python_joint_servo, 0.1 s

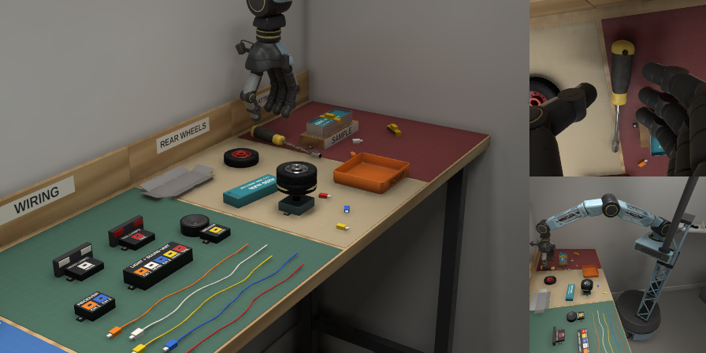R joints -55 70 -18 52 20 57 90, 684 666 86, 4 3 -100, 62 -78 0, 48, tips 0 -37 176, 30 35 178, 0 35 178, -30 35 178. Torso joints 637. Base. Camera -1209 875 712, 92 -10 -39, -11 -99 -2
arm.servo_j([-0.954, 1.227, -0.321, 0.908, 0.350, 1.002, 1.564])
arm.gripper.move(0.048)
arm.move_thumb(0.000, -0.037, 0.176)
arm.move_index(0.030, 0.035, 0.178)
arm.move_middle(0.000, 0.035, 0.178)
arm.move_ring(-0.030, 0.035, 0.178)
torso.move(0.637)
base.move(0.000, 0.000, 0.000)

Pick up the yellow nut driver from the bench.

arm.servo_j([-0.948, 1.253, -0.319, 0.892, 0.352, 0.992, 1.567])
arm.gripper.move(0.046)
arm.move_thumb(0.000, -0.035, 0.175)
arm.move_index(0.030, 0.034, 0.178)
arm.move_middle(0.000, 0.034, 0.178)
arm.move_ring(-0.030, 0.034, 0.178)
